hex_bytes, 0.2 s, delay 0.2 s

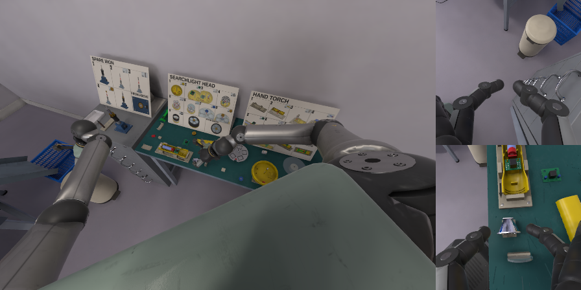R -106 680 353, -57 80 19, 32 1 95, 50, tips 0 -35 145, 23 100 131, 0 33 146, -23 103 129. L -637 641 312, -51 84 -18, -33 0 94, 12, tips 0 16 145, 23 -102 129, 0 -14 146, -23 -101 131. Base. Head -23 57. Camera 747, 0 84 54, 100 0 0

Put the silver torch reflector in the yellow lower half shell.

7BF80086680080080099D800800800800800800800800800800800800800800800800800800E7F800800800800800800800800800800800800800800800800800
